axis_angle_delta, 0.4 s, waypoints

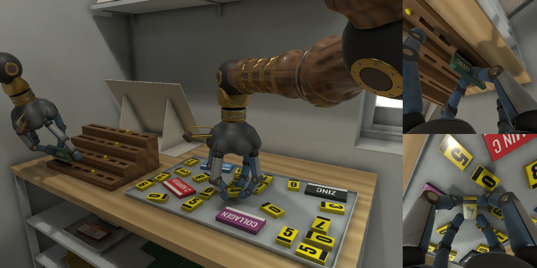R 612 -243 36, 0 0 -100, 92 -38 0, 44, tips 0 -32 178, 31 1 178, 1 32 178, -31 -1 178. L 639 353 82, 38 -4 -92, -89 24 -38, 7, tips 0 13 179, 116 0 176, 0 -13 180, -115 0 177. Base. Camera -33 -386 377, 91 32 -28, 32 -95 -2

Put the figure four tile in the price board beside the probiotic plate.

right position: 0.0 0.0 0.7; rotation: -0.24 0.77 -0.59 0.1; gripper: 2.9; thumb: 0.0 0.4 -0.2; index: -0.5 -0.4 -0.2; middle: -0.3 -0.5 -0.2; ring: 0.5 0.1 -0.2
left position: 0.0 0.0 0.0; gripper: 0.0; thumb: 0.0 -0.7 -0.4; index: 0.0 0.0 0.0; middle: 0.0 1.0 -0.6; ring: 0.0 0.0 0.0
base: 0.0 0.0 0.0
